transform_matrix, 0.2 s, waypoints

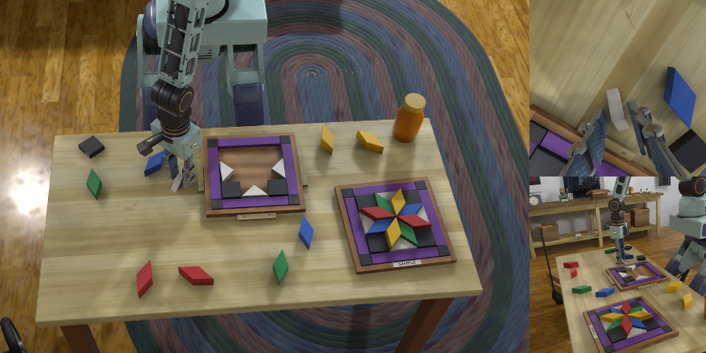R 413 -64 33, 0 0 -100, -66 -75 0, 31. Base. Camera 1348 -12 1334, -57 9 -81, 10 99 4
matrix: 0.748 -0.663 -0.003 0.413 -0.663 -0.748 0.002 -0.064 -0.004 0.001 -1.000 0.033; gripper: 0.031
base: 0.000 0.000 0.000

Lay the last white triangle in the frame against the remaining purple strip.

matrix: 0.744 -0.668 -0.004 0.413 -0.668 -0.744 0.002 -0.064 -0.004 0.001 -1.000 0.048
base: 0.001 0.000 0.001
